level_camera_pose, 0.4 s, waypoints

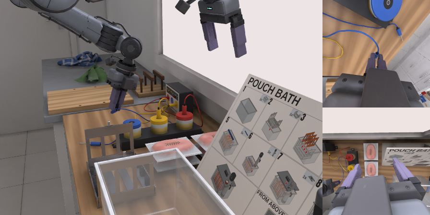R 157 146 809, 24 96 14, 50 0 -87, 94. L -166 382 1045, -32 94 -8, -77 -31 -56, 11. Base. Camera 1274, -1 35 94, 100 2 0
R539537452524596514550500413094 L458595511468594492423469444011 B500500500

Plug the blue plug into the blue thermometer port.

L465596523497600500401497510000
